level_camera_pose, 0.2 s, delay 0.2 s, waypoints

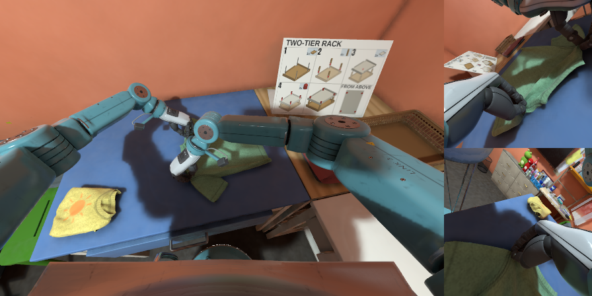R -115 510 235, 4 100 2, -93 4 -38, 0, tips 15 45 121, 21 54 124, 5 54 124. L -144 509 422, 13 99 1, -99 13 -3, 0, tips 14 -41 123, 22 -49 125, 5 -51 124. Base. Head 0 55. Camera 1314, 0 82 57, 100 0 0
R471627309504600502407504462000t500500500i500500500m500500500 L464627356513599501401513497000t500500500i500500500m500500500 B500500500 E500500

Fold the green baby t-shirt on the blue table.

R459628302500600500408500460000t505525487i499481491m500492496 L451628350509600500400509500000t506468483i496522488m500510495 B500501500 E496499
